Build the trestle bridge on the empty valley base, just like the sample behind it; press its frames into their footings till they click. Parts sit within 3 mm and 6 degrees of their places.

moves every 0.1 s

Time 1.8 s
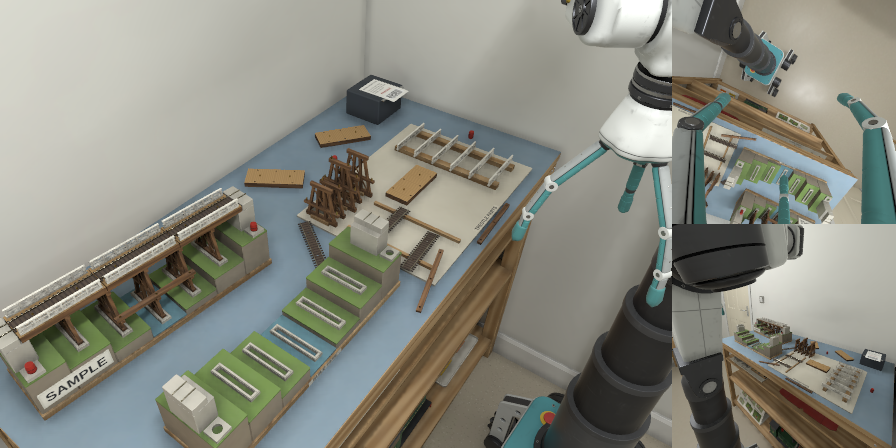C541 R583623380500600500435500424175t500404700i583548700m417548700e580553469

R501499499
B501501503
B502504511
B503508523
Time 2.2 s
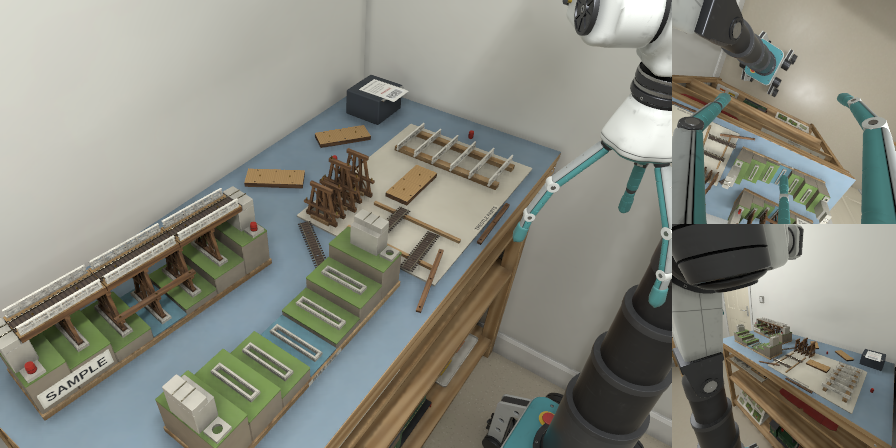C541 R583622379500600500436500423175t500404700i583548700m417548700e578553468

B505512535
B507515546
B509518556
B510521565
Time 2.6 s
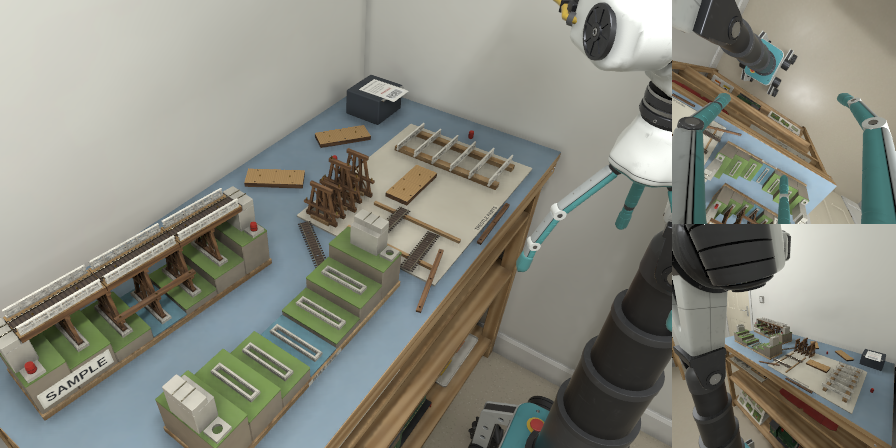C541 R581623367500600500448500415175t500404700i583548700m417548700e566553456

R500500498 B511524572
B511526577
B511527580
B511527582
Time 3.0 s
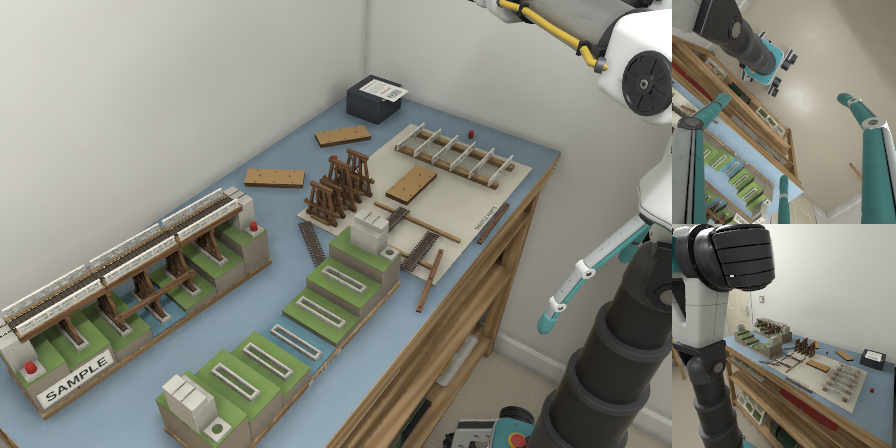C541 R581623349500600500468500405175t500404700i583548700m417548700e547553433

B512527582
B512527580
B511526576
B510524571
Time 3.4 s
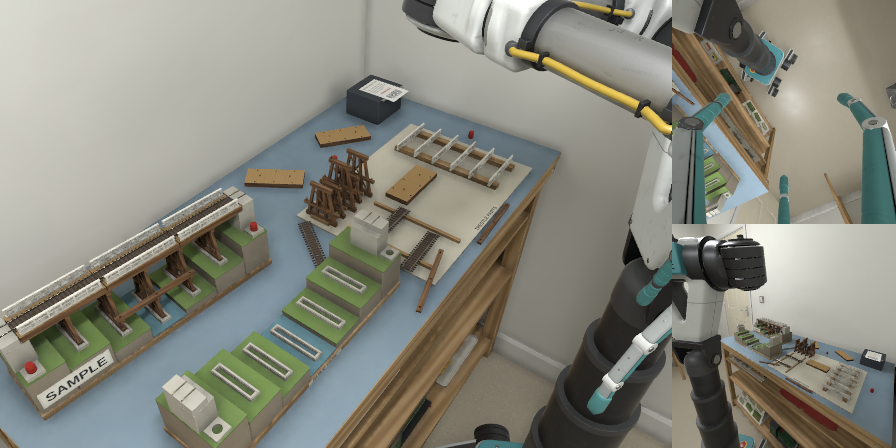C541 R586623331500600500490500400175t500404700i583548700m417548700e534553405

B509521564
B508518556
B507515546
B506511535
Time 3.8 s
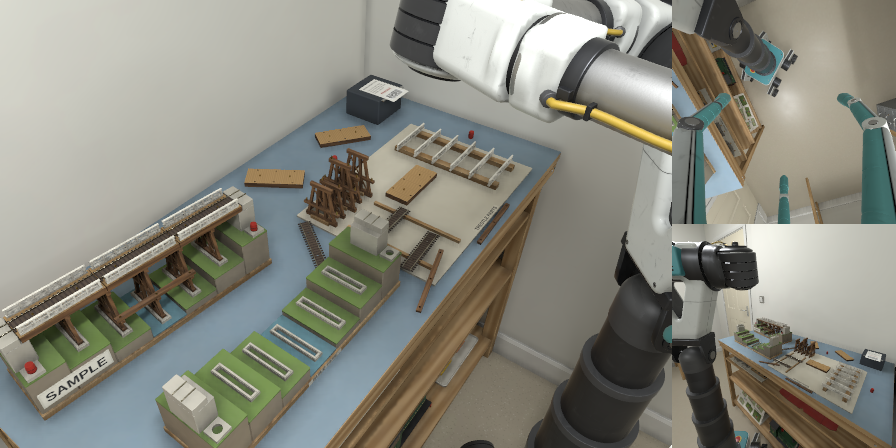C541 R591623319500600500506500400175t500404700i583548700m417548700e528553383

B504507523
B501504511
hold
hold
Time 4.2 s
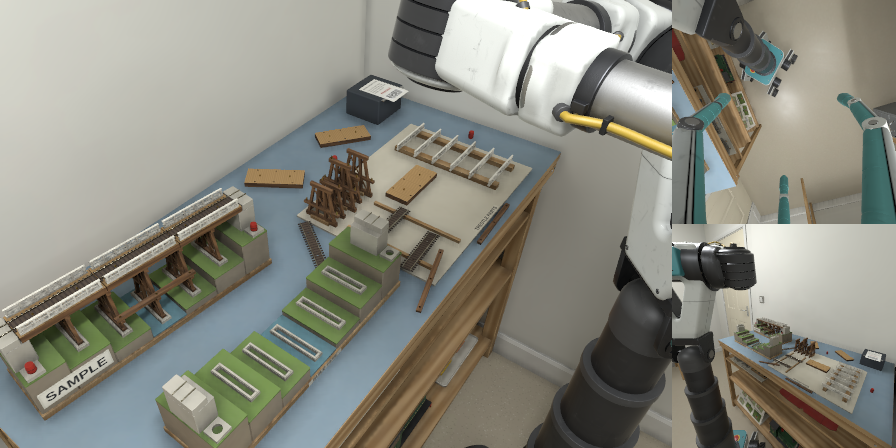C541 R593623317500600500509500400175t500404700i583548700m417548700e527553378

hold
hold
hold
hold
hold
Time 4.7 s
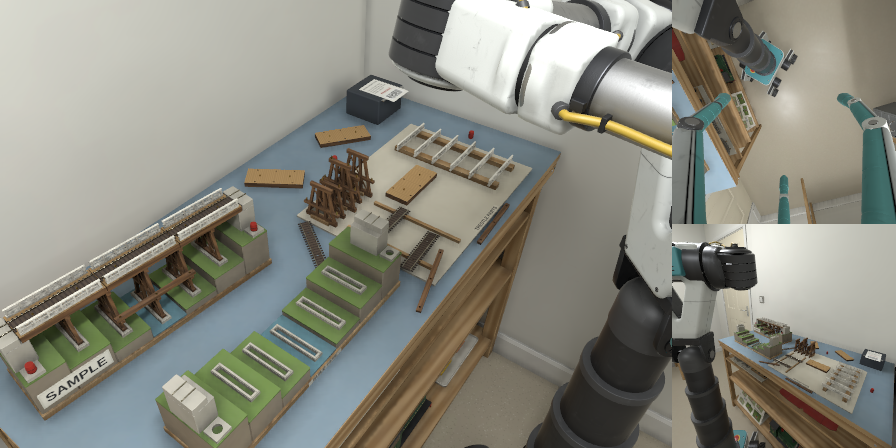C541 R593623317500600500508500400175t500404700i583548700m417548700e527553378

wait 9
Rt500504500i497498500m503498500
Rt500507500i493496501m507496501
Rt500524506i479488506m521488506
Rt500524505i479488505m521488505
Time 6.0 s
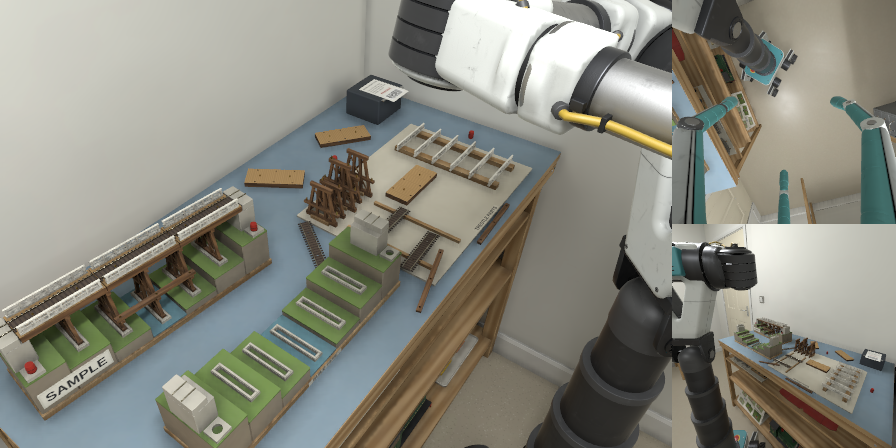C541 R593623317500600500508500400147t500421703i570540703m430540703e527553378

Rt500524504i479488504m521488504
Rt500524502i479488502m521488502
Rt500524501i481489501m519489501
Rt500524500i484491500m516491500
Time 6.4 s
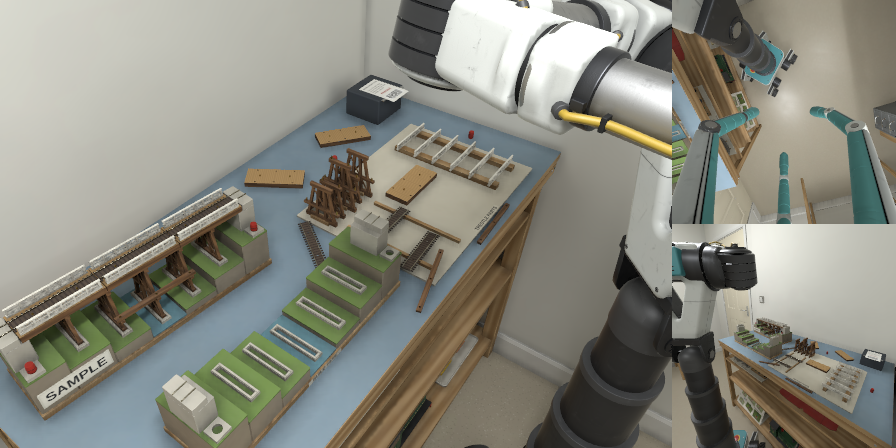C541 R593623317500600500508500400086t500453706i543525706m457525706e527553378

Rt500524498i489494498m511494498
Rt500522497i492496498m508496498
Rt500517496i493496497m507496497
Rt500512496i493496497m507496497
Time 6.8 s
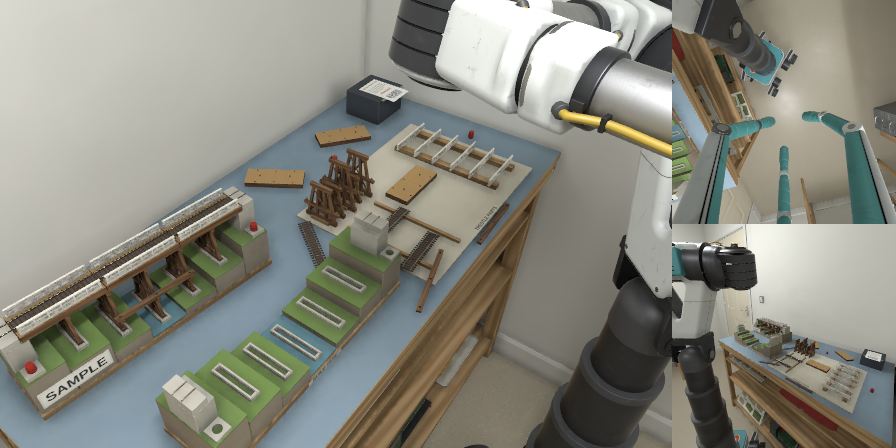C541 R593623317500600500508500400051t500479702i532519703m468519703e527553378

Rt500507497i494496497m506496497
Ri494496497m506496497
hold
Ri498499499m502499499
R502499500
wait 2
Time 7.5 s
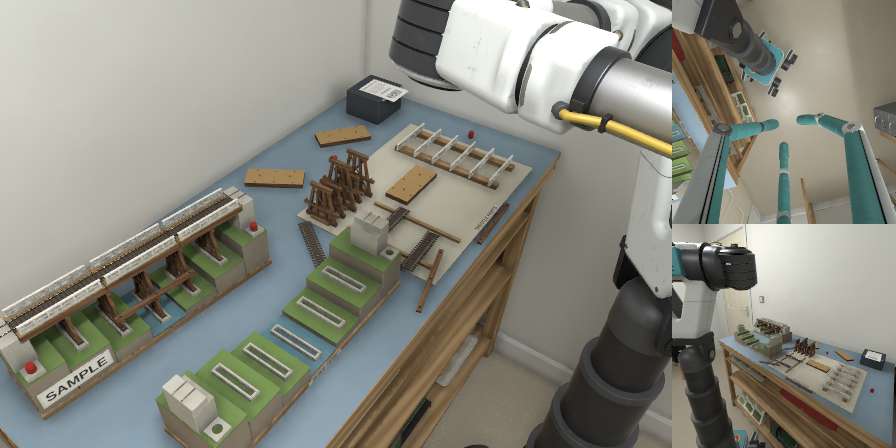C541 R593623317500600500508500400037t500484700i525514700m475514700e527553378

R500492503
R497487506
R490488516500501500500
R483494527500504500500
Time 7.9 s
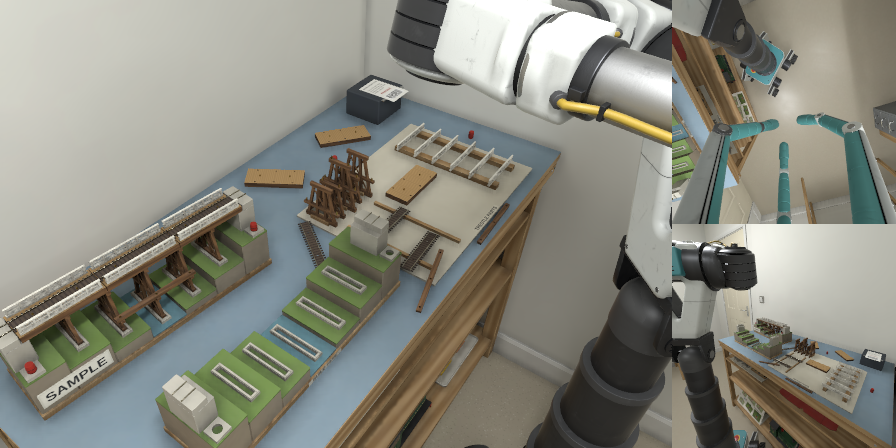C541 R592620319500600500508500400037t500484700i525514700m475515700e527552379

R475502539500509500500
R470508546500515500500
R469511546500519500500e475502553
R471511543501523500500
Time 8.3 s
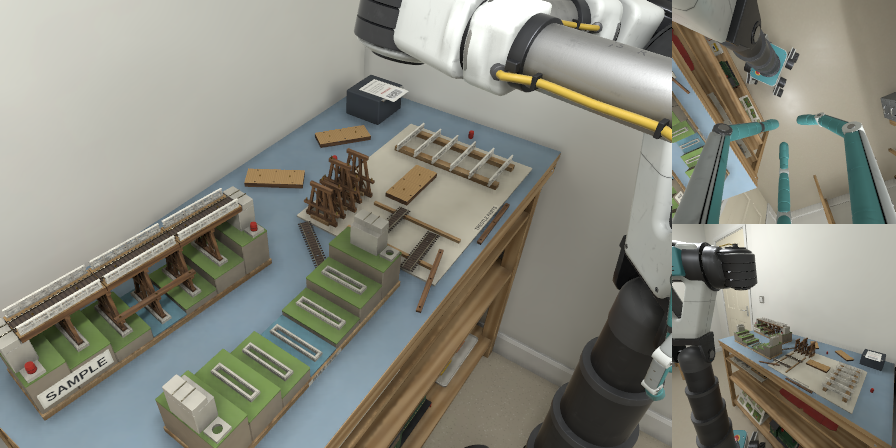C541 R583622332500600499495499400037t500484700i525514700m475515700e519553394

R474510539501524500500
R477510536501525500500
R478509534501525500500
R478509532501526500500
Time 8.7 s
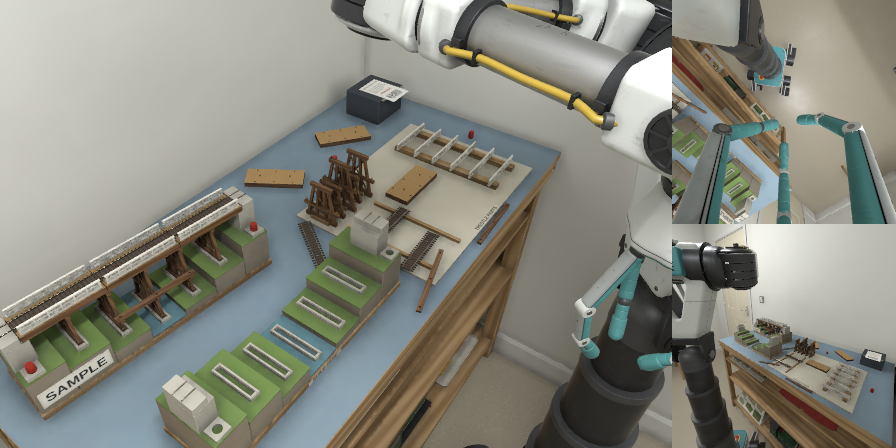C541 R575625344500600500469500405037t500484700i525514700m475515700e514553409

R478509532500526500500
R478509532500526500500
R478509532501525500500
R478509532501525500500
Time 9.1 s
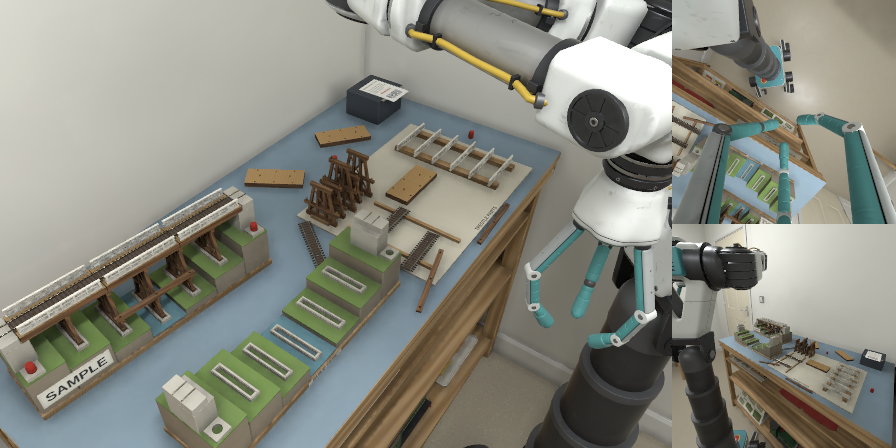C541 R567628355501600499443500418037t500484700i525515700m475515700e511554424

R478509531501525500500
R478509532501525501500e500502552
R478508532500525501500e504502551
R478508532500525501500e506503552
